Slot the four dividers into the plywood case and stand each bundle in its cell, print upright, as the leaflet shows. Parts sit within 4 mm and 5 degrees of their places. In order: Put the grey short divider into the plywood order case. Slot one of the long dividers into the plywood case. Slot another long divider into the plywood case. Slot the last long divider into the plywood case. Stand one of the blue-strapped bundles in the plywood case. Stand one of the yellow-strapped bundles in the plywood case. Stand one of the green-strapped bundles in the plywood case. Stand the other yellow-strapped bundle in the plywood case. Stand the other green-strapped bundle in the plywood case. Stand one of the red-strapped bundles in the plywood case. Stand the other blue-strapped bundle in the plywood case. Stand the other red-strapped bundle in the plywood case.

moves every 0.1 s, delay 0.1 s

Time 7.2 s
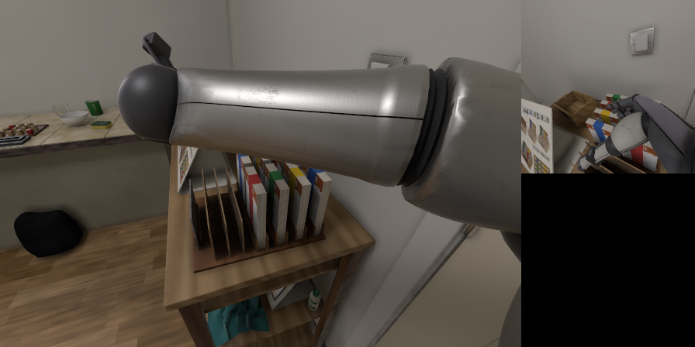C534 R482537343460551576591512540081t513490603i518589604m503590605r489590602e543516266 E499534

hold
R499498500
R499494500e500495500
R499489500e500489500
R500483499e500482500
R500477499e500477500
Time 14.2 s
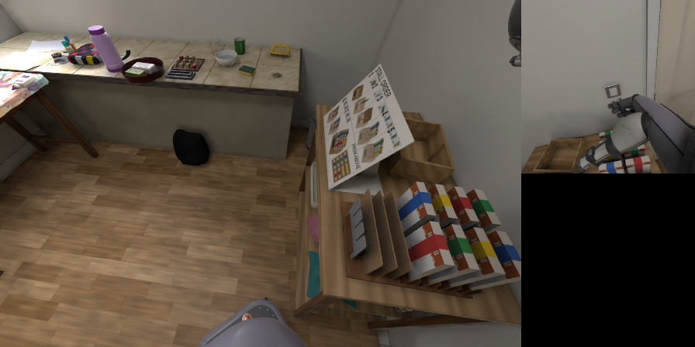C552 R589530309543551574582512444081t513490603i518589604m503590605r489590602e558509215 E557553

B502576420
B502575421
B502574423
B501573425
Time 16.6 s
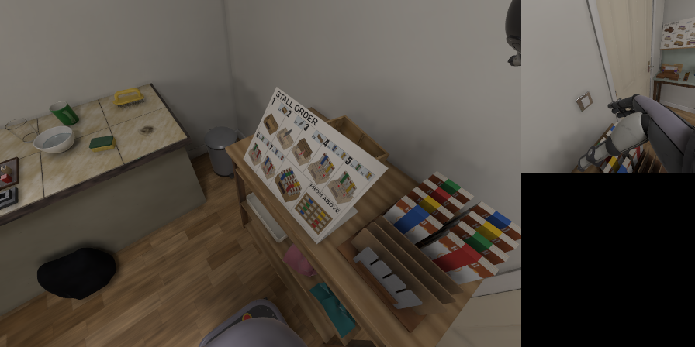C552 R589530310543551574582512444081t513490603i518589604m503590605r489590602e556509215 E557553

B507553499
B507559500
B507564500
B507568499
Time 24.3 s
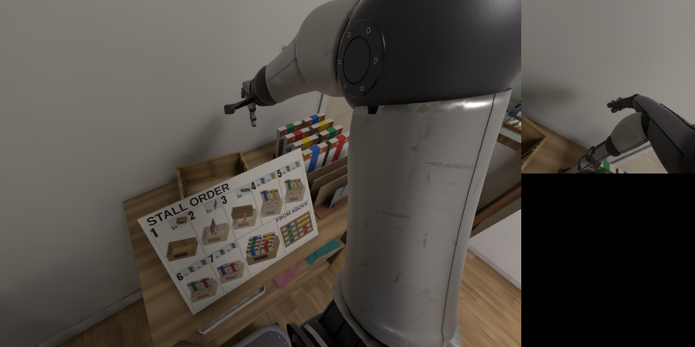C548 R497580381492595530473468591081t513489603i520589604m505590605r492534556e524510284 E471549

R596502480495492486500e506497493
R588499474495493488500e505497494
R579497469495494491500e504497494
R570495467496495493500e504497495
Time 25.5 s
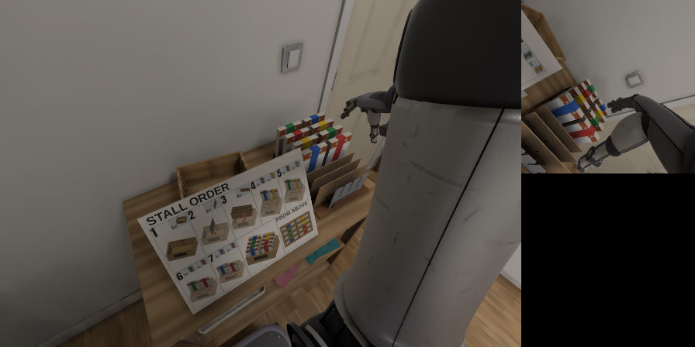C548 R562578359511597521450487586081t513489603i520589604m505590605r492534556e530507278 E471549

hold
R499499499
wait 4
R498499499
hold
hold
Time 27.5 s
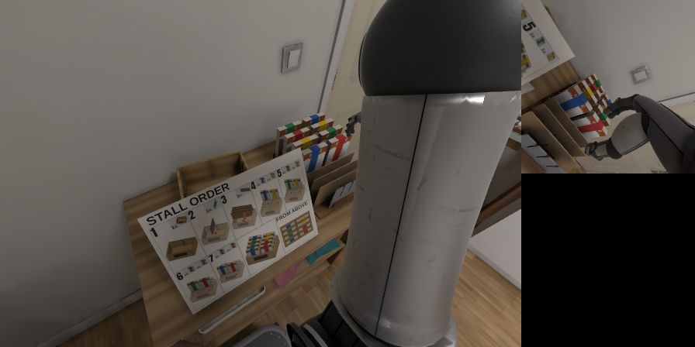C548 R565590358511597520450487586050t513507605i520568606m505571605r492534556e528511287 E471549

R511559497t500510500i500489500m500488500
R510556495t500510500i500494500m500489500
R509550495t500509500i500496500m500494500
R506539495t500504500i500498500m500496500
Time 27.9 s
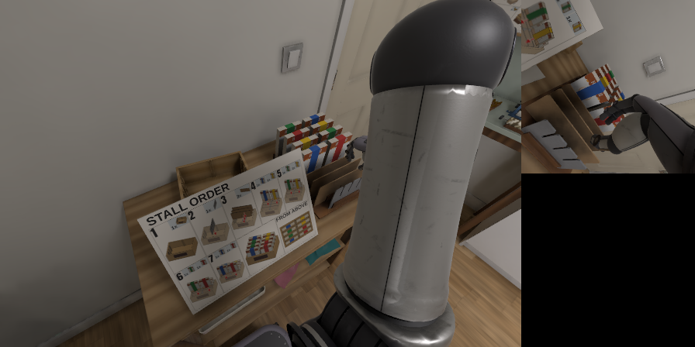C548 R569610357510597521449487585023t513520605i520555606m505557606r492534556e537518297 E471549

R504527496t500500499
R502515497t501507498i499495499m500495499r500500499
Rt500502500i500499500m500499500r500499500
Ri500501500m500501500r500499500
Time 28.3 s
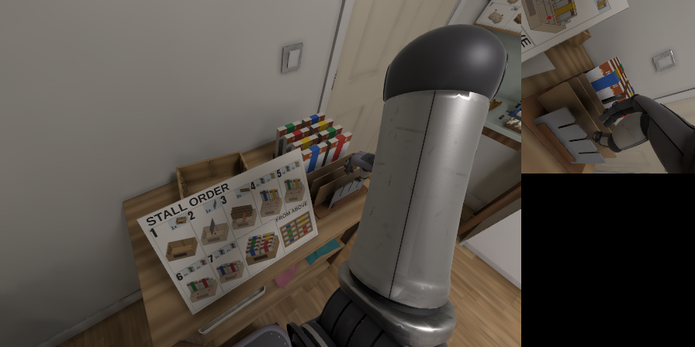C548 R571621356510597521449487585014t513525604i520552605m505552605r492534555e543523301 E471549

Rr500500501
Rr500501500
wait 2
R499506500
R498514499500501500500
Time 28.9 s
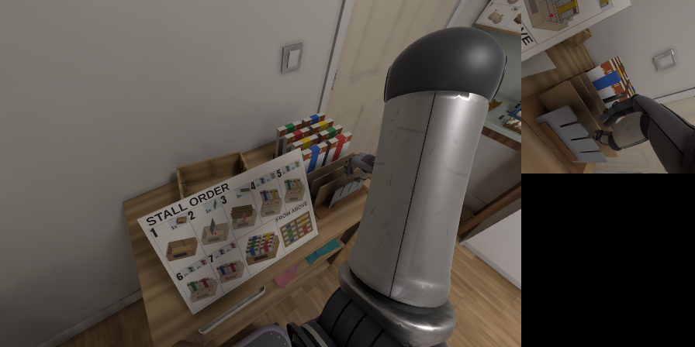C548 R571621356510597521449487585014t513526605i520553605m505553605r492534555e544523302 E471549

R498522499
R498524499t500505500i500496500m500496500
R499523499i500495500m500495500
R499519499t500505500i500495500m500495500
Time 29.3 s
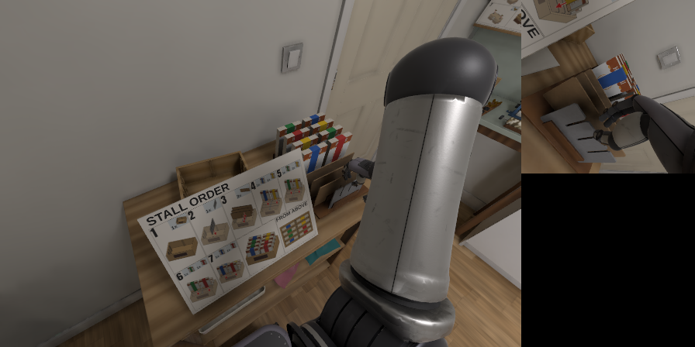C548 R571627356511597521450487586013t513527605i520552605m505552605r492534555e546526304 E471549

R499512499t500505500i500494500m500495500
Rt500505500i500494500m500495500
R499501500t500505500i500494500m500495500
Rt500503499i500498499m500498499
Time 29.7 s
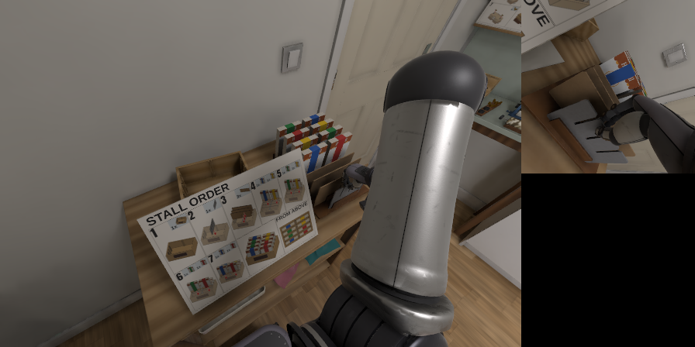C548 R571633356510597521450487586001t513532605i520546606m505546606r492534555e548529307 E471549

Rt501508497i499497498m500497498r500500498
Ri499498498
R499495499i499499499r500500498
R499486499i500499499r500500498
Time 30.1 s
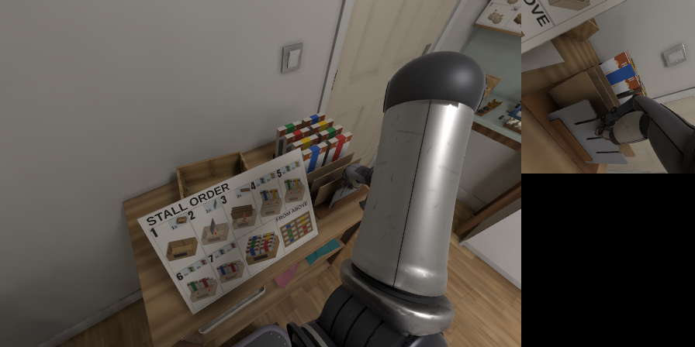C548 R571633356510597521450487586000t513532605i520543606m506544605r492534554e548530307 E471549

R499472500500500499500
R499455500498500498500i500499498r500500498e475476483
R497443501497500497500
R494435503497499498500t501508497i499498498r500500498
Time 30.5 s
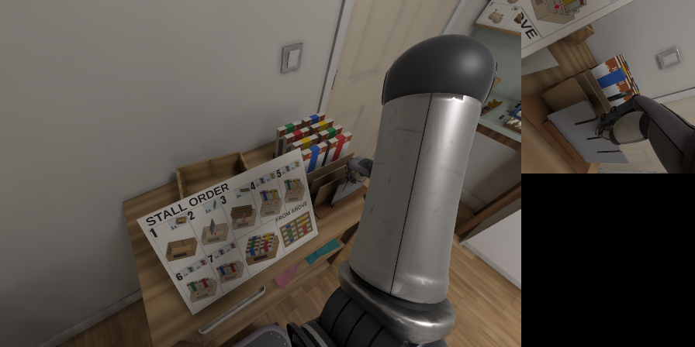C548 R571623356512597520450488586000t513533605i520544606m506545605r492534552e544525303 E471549

R489434506498496499500
R483436511499492500500i499496499r500500498e472481477
R478444513500488500500e476488484
R475455515500486500500
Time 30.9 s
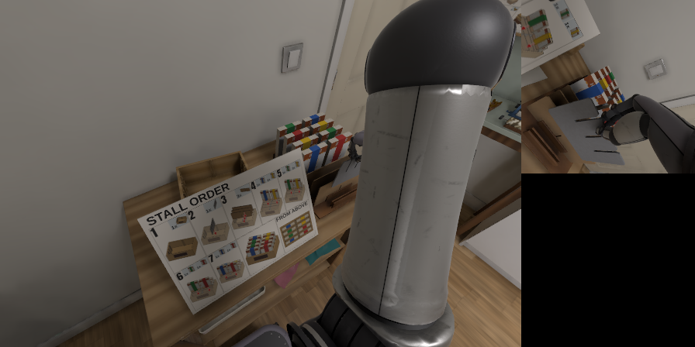C548 R567601359512598519445491583000t513534604i520545606m506545606r492534549e534516295 E471549

R471465517500483500500r500501499
R466470520500480500500
R459473523500478500500
R453476525500477500500e491506507
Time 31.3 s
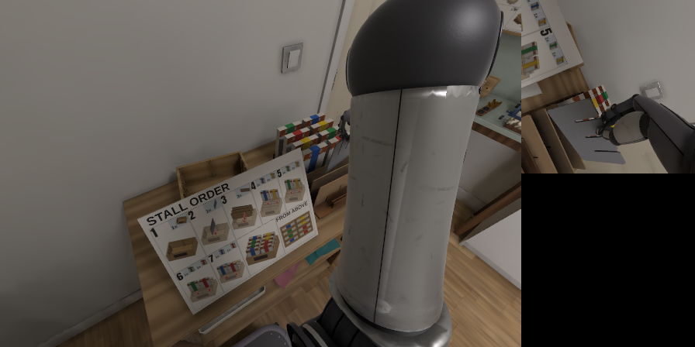C548 R557589365508598521430491570000t513533604i520545606m506545606r492535548e529514292 E471549

R447481527500476500500e490509511
R443487527500476501500e490512515
R440492527500476501500e491514517
R439496525500476501500e491516518
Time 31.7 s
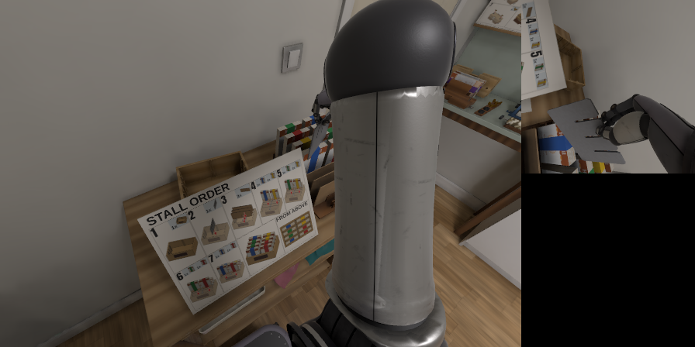C548 R540583374502598521413491549000t513533604i520545606m506545606r492535548e525517295 E471549

R437500523501476500500e490518519
R435504520501476501500e489521520
R433508516501476501500e487523520
R433511512500476501500e486525520
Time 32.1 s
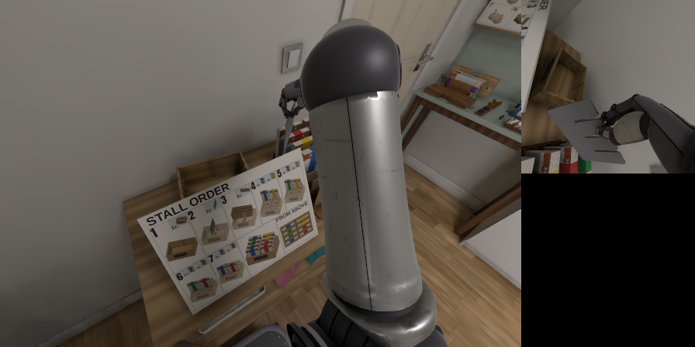C548 R518584381496598521403491522000t513533604i520545606m506545606r492535548e521523301 E471549

R434513507500476500500e485526519
R435515502500476500500e484527517
R436517495501476501500e482525513
R437519489501476501500
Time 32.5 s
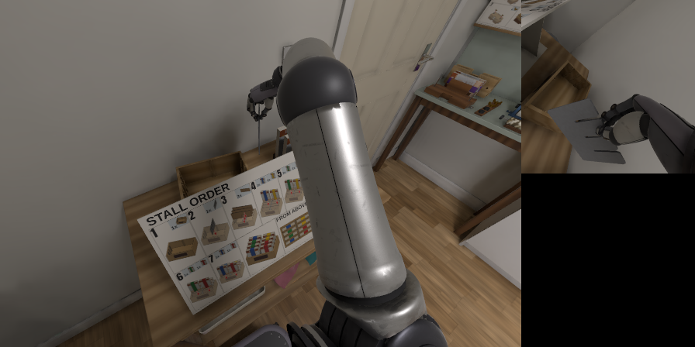C548 R496588384490598519401491495000t513533604i520545606m506545606r492535548e516531307 E471549

R439520481500478501500
R441521473500481500500
R446520465500486500500
R453519459500491500500e470491479
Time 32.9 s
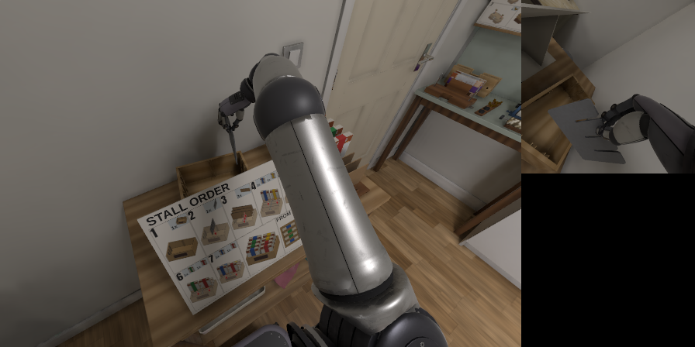C548 R476595378485598516405490470000t513533604i520545606m506545606r492535548e509538309 E471549

R463516460500495501500e473488477
R474512466
R484507477500499500500
R493503487
